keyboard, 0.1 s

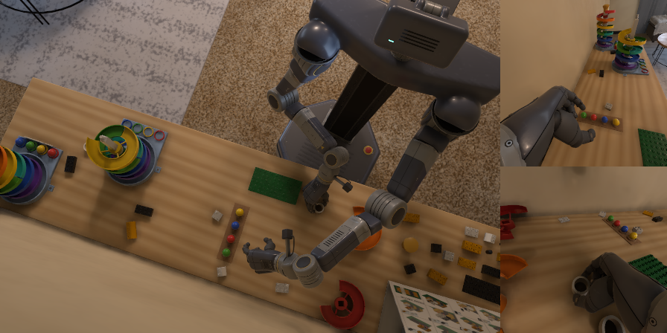R 255 1509 172, 26 88 -39, -86 2 -51, 20, tips 15 22 124, 15 70 126, 6 43 74, -10 40 66, -22 39 60. L 20 1273 33, -9 89 45, 97 -3 25, 27, tips 15 -17 125, 15 -76 126, 6 -43 74, -10 -40 66, -22 -39 60. Base. Camera 2250, 0 98 21, 100 0 0

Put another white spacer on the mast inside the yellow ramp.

R> r1 x16 thumb 0 2 0 index 1 -2 0 L> x1
